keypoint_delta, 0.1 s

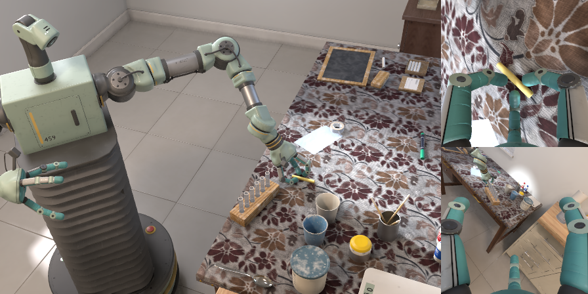R -503 956 957, 95 26 14, 14 4 -99, 142, tips 0 -82 147, 71 41 147, -71 41 147. L 174 1287 1271, 54 81 -25, -73 29 -62, 25, tips 0 21 133, 18 -10 133, -18 -10 133. Camera 1301, -5 66 75, 100 8 0

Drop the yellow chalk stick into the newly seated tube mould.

R500500500 L500506500496501497503498503t500500500i500500500m500500500
